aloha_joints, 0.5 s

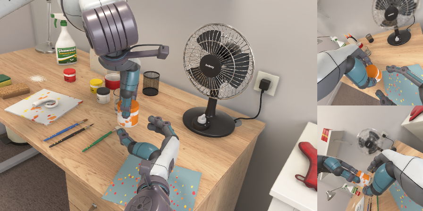R joints 81 23 -54 103 -68 33 -145, 644 223 196, -57 82 3, 82 57 0, 70, tips 22 13 154, 30 103 155, 6 103 155. L joints -20 132 65 124 93 -113 154, 612 269 241, 1 1 -100, -6 -100 -1, 46, tips 22 -23 153, 30 -91 155, 5 -87 154. Torso joints 276. Camera 637 -347 594, 8 86 -50, 100 -4 8
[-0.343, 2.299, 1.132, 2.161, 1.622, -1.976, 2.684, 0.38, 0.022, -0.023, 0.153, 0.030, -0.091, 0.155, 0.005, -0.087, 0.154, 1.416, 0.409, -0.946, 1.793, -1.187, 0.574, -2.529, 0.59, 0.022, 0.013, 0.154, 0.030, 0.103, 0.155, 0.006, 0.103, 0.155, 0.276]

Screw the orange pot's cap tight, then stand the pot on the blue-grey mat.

[-0.343, 2.300, 1.133, 2.161, 1.623, -1.977, 2.681, 0.26, 0.026, -0.060, 0.143, 0.030, -0.065, 0.148, 0.007, -0.075, 0.150, 1.438, 0.394, -0.991, 1.821, -1.245, 0.523, -2.461, 0.51, 0.022, 0.022, 0.154, 0.030, 0.098, 0.155, 0.006, 0.100, 0.155, 0.276]
